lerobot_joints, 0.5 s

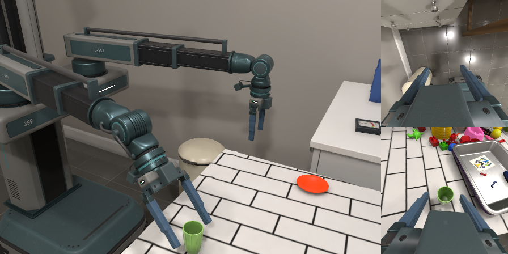R joints 13 114 114 0 -45 0, 826 -352 788, 69 -16 -71, -23 -97 0, 80. L joints 7 128 171 0 -90 -7, 746 251 718, 0 0 -100, 0 -100 0, 80. Torso joints 468. Camera 1087 -808 1273, -45 78 -44, 87 50 0
{"right_j1.pos": 13.2, "right_j2.pos": 113.7, "right_j3.pos": 113.7, "right_j4.pos": -0.2, "right_j5.pos": -45.0, "right_j6.pos": 0.0, "right_grip.pos": 100, "left_j1.pos": 6.7, "left_j2.pos": 128.4, "left_j3.pos": 170.9, "left_j4.pos": 0.0, "left_j5.pos": -90.0, "left_j6.pos": -6.7, "left_grip.pos": 100, "t1.pos": 468.1}

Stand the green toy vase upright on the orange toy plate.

{"right_j1.pos": 13.1, "right_j2.pos": 112.9, "right_j3.pos": 112.9, "right_j4.pos": -0.2, "right_j5.pos": -44.4, "right_j6.pos": 0.1, "right_grip.pos": 100, "left_j1.pos": 6.6, "left_j2.pos": 128.6, "left_j3.pos": 171.2, "left_j4.pos": 0.0, "left_j5.pos": -90.0, "left_j6.pos": -6.6, "left_grip.pos": 100, "t1.pos": 439.8}
